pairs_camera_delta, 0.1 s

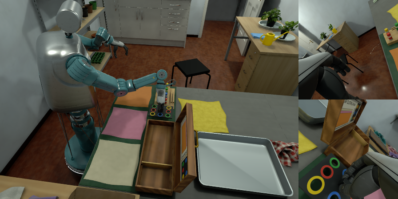R 79 62 1227, 0 75 66, -16 65 -74, 9, tips 16 35 124, 21 58 124, 4 58 125. L -220 -349 1465, 8 72 69, -91 33 -25, 70, tips 15 -4 125, 21 -89 126, 4 -89 125. Base. Camera 927, 0 -75 -66

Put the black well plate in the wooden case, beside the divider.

R: position x=+0 y=-15 z=-12 rotation rx=-0.1 ry=+0.0 rz=+0.0 grip=-9 thumb thumb_x=+2 thumb_y=+18 thumb_z=-7 index index_x=-1 index_y=-11 index_z=-4 middle middle_x=+0 middle_y=-7 middle_z=-3 | L: position x=+0 y=+0 z=+0 grip=+1 thumb thumb_x=+0 thumb_y=+0 thumb_z=+0 index index_x=+0 index_y=+0 index_z=-1 middle middle_x=+0 middle_y=+0 middle_z=+1
